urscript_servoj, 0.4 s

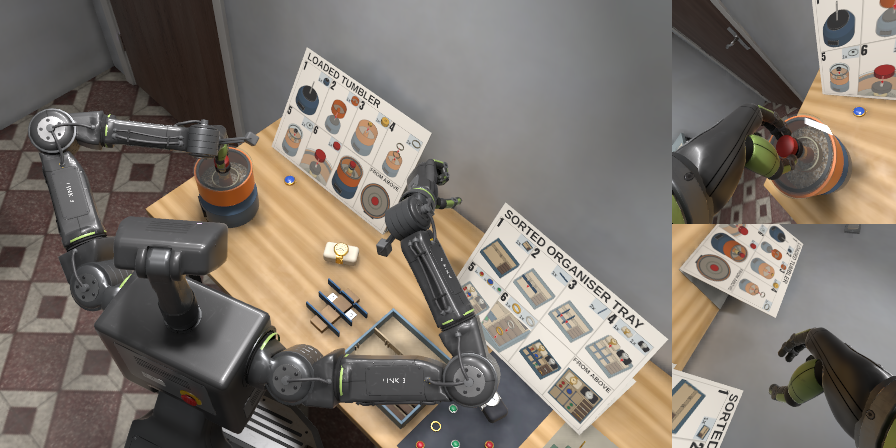R joints 128 70 -92 118 70 -70 -19, 499 -329 358, 64 -54 -55, 64 77 0, 46, tips 15 16 124, 24 77 125, 6 77 126, -10 40 66, -21 39 60. L joints 132 43 -121 117 78 -84 101, 479 222 187, 3 2 -100, -85 -53 -3, 29, tips 15 -25 124, 24 -69 125, 6 -70 125, -10 -40 63, -21 -39 56. Torso joints 318. Base. Camera -410 -534 1522, 51 26 -82, 44 -90 -1
servoj([2.2408, 1.2285, -1.6073, 2.0552, 1.2283, -1.2173, -0.3290]) # right
rq_move(134) # right
set_thumb([0.015, 0.016, 0.124]) # right
set_index([0.024, 0.077, 0.125]) # right
set_middle([0.006, 0.077, 0.126]) # right
set_ring([-0.010, 0.040, 0.066]) # right
set_little([-0.021, 0.039, 0.060]) # right
servoj([2.3041, 0.7566, -2.1043, 2.0374, 1.3605, -1.4577, 1.7590]) # left
rq_move(177) # left
set_thumb([0.015, -0.025, 0.124]) # left
set_index([0.024, -0.069, 0.125]) # left
set_middle([0.006, -0.070, 0.125]) # left
set_ring([-0.010, -0.040, 0.063]) # left
set_little([-0.021, -0.039, 0.056]) # left
set_torso([0.318])
set_base([0.000, 0.000, 0.0000])

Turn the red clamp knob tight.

servoj([2.2413, 1.2278, -1.6071, 2.0545, 1.2285, -1.2182, -0.3293]) # right
set_thumb([0.015, 0.016, 0.125]) # right
set_index([0.024, 0.078, 0.125]) # right
servoj([2.2782, 1.0538, -2.0573, 2.0519, 1.4652, -1.0232, 0.7739]) # left
rq_move(215) # left
set_thumb([0.016, -0.032, 0.122]) # left
set_index([0.023, -0.064, 0.124]) # left
set_middle([0.006, -0.065, 0.124]) # left
set_ring([-0.010, -0.041, 0.058]) # left
set_little([-0.021, -0.040, 0.053]) # left
set_base([0.000, 0.000, -0.0003])
